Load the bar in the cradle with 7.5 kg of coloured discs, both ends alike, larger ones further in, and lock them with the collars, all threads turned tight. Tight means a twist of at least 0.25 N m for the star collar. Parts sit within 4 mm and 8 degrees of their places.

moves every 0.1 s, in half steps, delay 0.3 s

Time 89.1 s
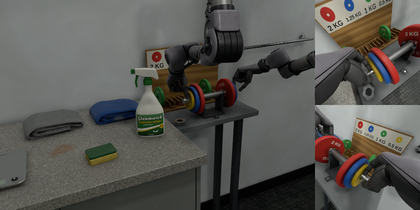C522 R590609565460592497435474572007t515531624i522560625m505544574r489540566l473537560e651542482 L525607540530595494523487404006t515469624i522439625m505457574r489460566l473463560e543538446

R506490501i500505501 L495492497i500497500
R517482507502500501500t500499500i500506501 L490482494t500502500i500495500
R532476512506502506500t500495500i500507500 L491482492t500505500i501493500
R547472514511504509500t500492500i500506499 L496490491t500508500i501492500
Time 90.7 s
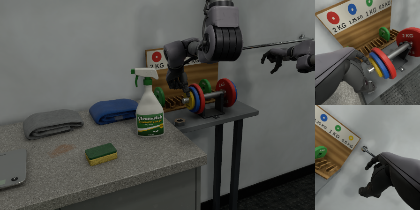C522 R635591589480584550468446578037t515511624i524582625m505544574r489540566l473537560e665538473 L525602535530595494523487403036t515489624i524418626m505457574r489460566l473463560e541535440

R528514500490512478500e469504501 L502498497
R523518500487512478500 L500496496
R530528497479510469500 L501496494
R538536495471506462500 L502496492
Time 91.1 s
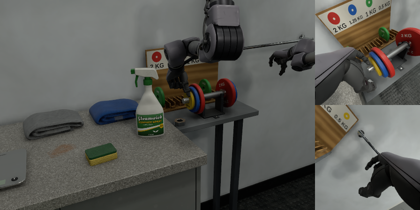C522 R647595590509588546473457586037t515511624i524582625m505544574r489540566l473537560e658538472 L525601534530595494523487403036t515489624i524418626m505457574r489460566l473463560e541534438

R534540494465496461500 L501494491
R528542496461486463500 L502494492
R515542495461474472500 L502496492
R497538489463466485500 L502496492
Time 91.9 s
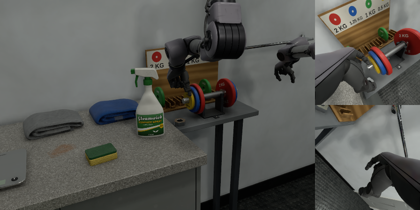C522 R657610587542589515454507588037t515511624i524582625m505544574r489540566l473537560e653542482 L526599531530595494523487403036t515489624i524418626m505457574r489460566l473463560e542533435

R386484433478458538500 L501496491
R390474435485460537500 L502494492
R409472449491468532500 L502494492
R438476463495478525500 L501496491
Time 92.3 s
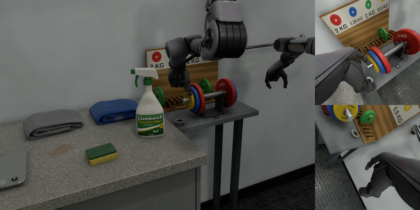C522 R639613576525597505426515566037t515511624i524582625m505544574r489540566l473537560e650542482 L526598529530595494523487403036t515489624i524418626m505457574r489460566l473463560e542532434

R471486483496490514500 L500498496
hold
R500500500499500502500
hold
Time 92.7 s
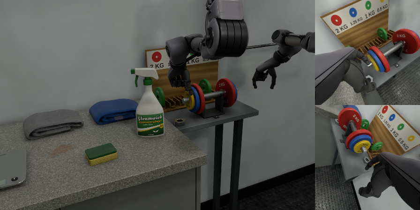C522 R620608565502600501411502545037t515511624i524582625m505544574r489540566l473537560e645541478 L526597527530595494523487403036t515489624i524418626m505457574r489460566l473463560e542531432

hold
hold
hold
B501499504
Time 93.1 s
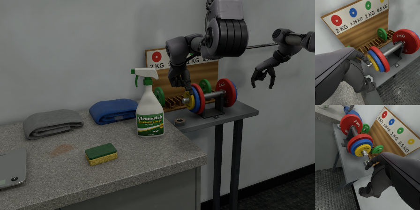C522 R619607564500600500410500544037t515511624i524582625m505544574r489540566l473537560e645541478 L526597527530595494523487403036t515489624i524418626m505457574r489460566l473463560e542531431

B506497515
B512494530
B518490544
B523487556
B527485566
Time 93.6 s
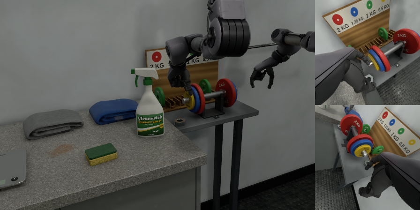C522 R617608566500600500409500541037t515511624i524582625m505544574r489540566l473537560e646541480 L526597527530595495525487404036t515489624i524418626m505457574r489460566l473463560e543531431

B529484572
B531484576
B531484574
B529485571
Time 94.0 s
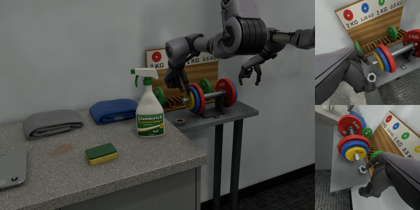C522 R605607579500600500403500525037t515511624i524582625m505544574r489540566l473537560e648541497 L522597525531595500541487410036t515489624i524418626m505457574r489460566l473463560e553530433

B525487562
B521489552
B516491538
B510494524
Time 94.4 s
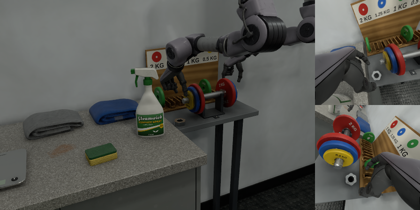C522 R587607592500600500400500504037t515511624i524582625m505544574r489540566l473537560e646541521 L517597522530595507559487421036t515489624i524418626m505457574r489460566l473463560e568530439

hold
hold
L501500498
hold
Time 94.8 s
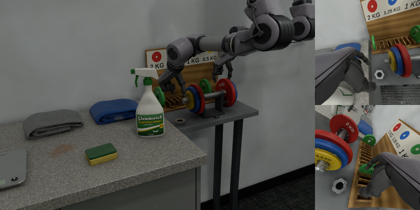C522 R577607597500600500400500494037t515511624i524582625m505544574r489540566l473537560e643541535 L515597520529595510567487427036t515489624i524418626m505457574r489460566l473463560e575531444

hold
R501502498 L499504502500502500500
R505510491 L501518510500510504500
R512522484 L504540521500520512500
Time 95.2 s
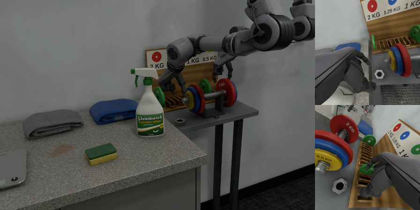C522 R578607597500600500400500494037t515511624i524582625m505544574r489540566l473537560e643541535 L515597520529595510567487427036t515489624i524418626m505457574r489460566l473463560e575531444

R519536476 L507564532499534521500
R525546470 L508582537498546527500
R524548468500498500500 L507582539500552528500
R524546468 L508574537500552528500
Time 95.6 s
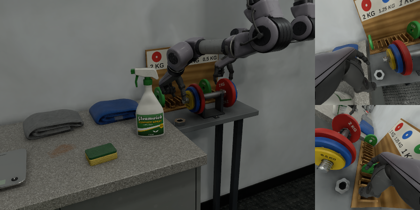C522 R579611594500600500400500494037t515511624i524582625m505544574r489540566l473537560e644540534 L515603523525597507559491420036t515489624i524418626m505457574r489460566l473463560e576532447

R517536475 L505554526499542525500
R510522487 L504532514499530518500
R504512493 L500514504501516510500
L499504502501506503500
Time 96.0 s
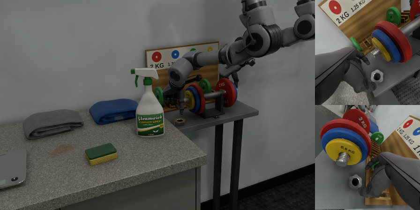C522 R584620588500600500400500494037t515511624i524582625m505544574r489540566l473537560e647539531 L516620530506600500528499404036t515489624i524418626m505457574r489460566l473463560e575537459

hold
hold
hold
hold
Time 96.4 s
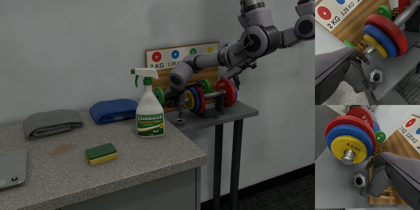C522 R585623587500600500400500494037t515511624i524582625m505544574r489540566l473537560e648539531 L516623531500600500518500402036t515489624i524418626m505457574r489460566l473463560e575538462

L500498500
L503498499
hold
hold
hold
